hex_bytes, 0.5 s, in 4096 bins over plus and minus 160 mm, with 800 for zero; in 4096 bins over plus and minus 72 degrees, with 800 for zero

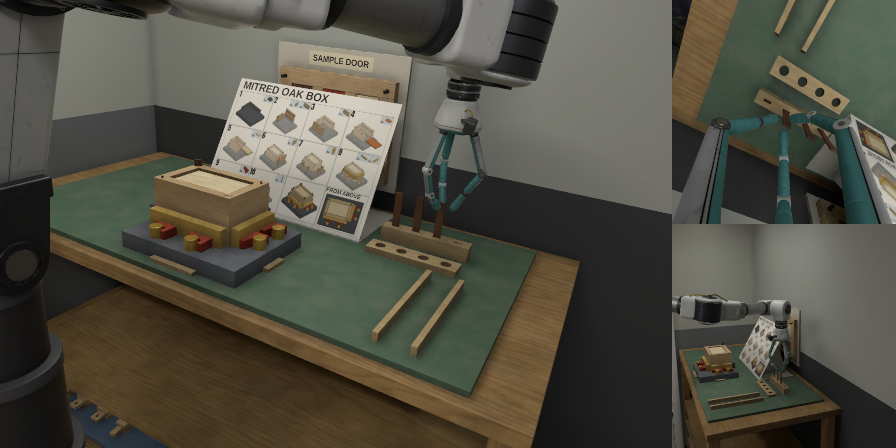R 239 339 952, 0 100 0, -87 0 49, 20, tips 0 -17 199, 14 8 199, -15 8 200. Base. Camera 456, 3 39 92, 100 -8 0

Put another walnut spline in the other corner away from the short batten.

800800800800800800F6580080080078C7BE80186F7C1803800800800
